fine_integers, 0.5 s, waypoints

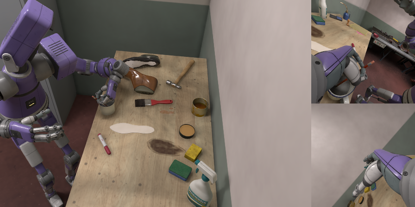R 456 -78 410, 22 97 -8, 97 -20 15, 96, tips 15 -12 123, 21 106 124, 4 106 125, -13 107 122. L 241 252 112, -42 -73 -54, -90 42 13, 0, tips 18 -36 106, 19 -53 108, 6 -44 65, -11 -42 58. Camera 1106 -321 1146, -44 54 -72, 75 66 5
45552,-7828,41011,-13676,-12724,-14271,9600,1497,-1202,12307,2111,10563,12425,396,10631,12533,-1253,10667,12163,24059,25228,11194,12406,-18016,5221,0,1759,-3613,10604,1907,-5306,10777,642,-4402,6489,-1056,-4244,5757

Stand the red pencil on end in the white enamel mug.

45547,-7824,41008,-13675,-12725,-14271,9600,1492,-1200,12307,2113,10562,12425,393,10631,12533,-1256,10666,12164,24063,25227,11216,12412,-18019,5218,5775,1579,560,12492,1356,-10137,12496,642,-4398,7225,-1056,-4145,6273
